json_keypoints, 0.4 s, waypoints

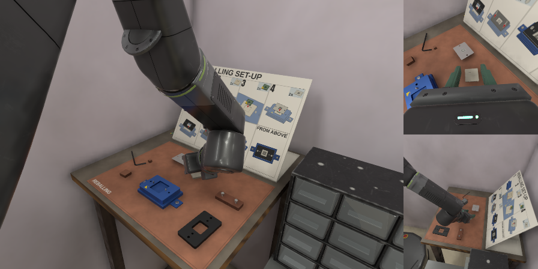R 574 354 37, 21 77 -60, 97 -26 0, 46. Base. Camera 276 -117 402, 50 75 -44, 83 -55 0
{"arm": {"points": [549.2, 262.0, 109.8, 541.9, 363.0, 37.4, 606.0, 345.7, 37.3]}, "base": [0.0, 0.0, 0.000]}

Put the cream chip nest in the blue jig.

{"arm": {"points": [548.5, 261.4, 90.0, 541.2, 362.4, 17.6, 605.3, 345.2, 17.5]}, "base": [-0.2, 0.2, 0.000]}
